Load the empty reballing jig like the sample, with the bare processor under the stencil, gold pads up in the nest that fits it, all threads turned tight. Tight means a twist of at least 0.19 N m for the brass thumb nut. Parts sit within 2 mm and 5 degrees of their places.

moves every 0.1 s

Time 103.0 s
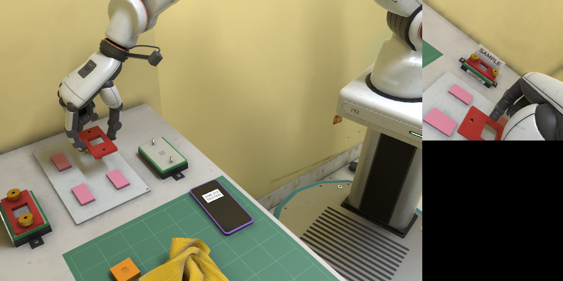C537 R438642441498600499418498443030t522532676i522603678m509564589r486560580l469559572e556532475

R554499502
R554499502
R551499502
R549499502
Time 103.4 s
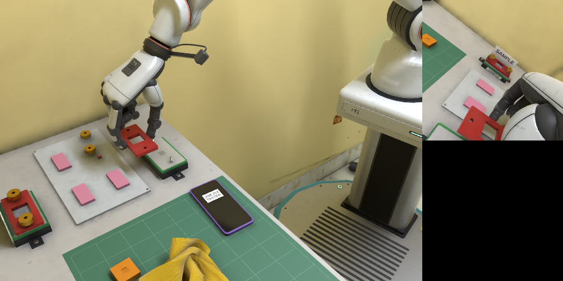C537 R461642442498600500418498443030t522532676i522603678m509564589r486560580l469559572e570518475

R538503501
R522509501
R510510500
R504505500
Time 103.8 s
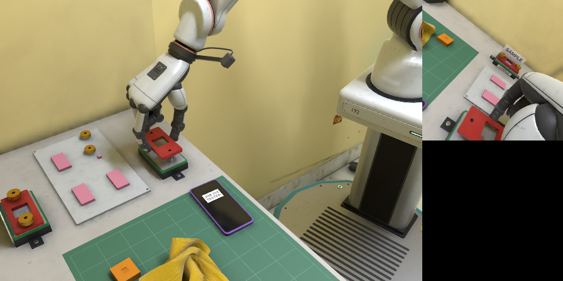C537 R472645442499600500418499443030t522532676i522603678m509564589r486560580l469559572e575515476

hold
hold
R500501501501500500500
R501503502501500501500
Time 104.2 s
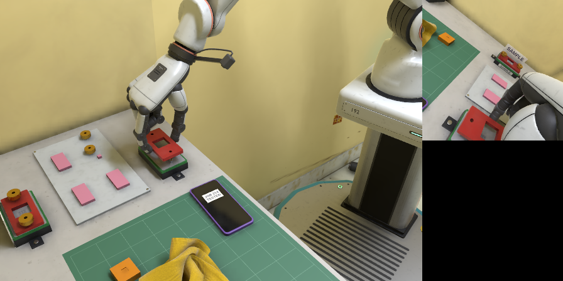C537 R472645442500600500418500443030t522532676i522603678m509564589r486560580l469559572e575515476

R501502501
R501501501500500501500
R501501500
R501502500
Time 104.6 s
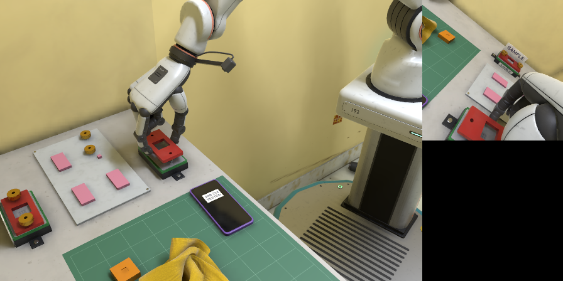C537 R472647443498600501418499443030t522532676i522603678m509564589r486560580l469559572e574515476

R501503500
R501504500
R501505500
R501504500
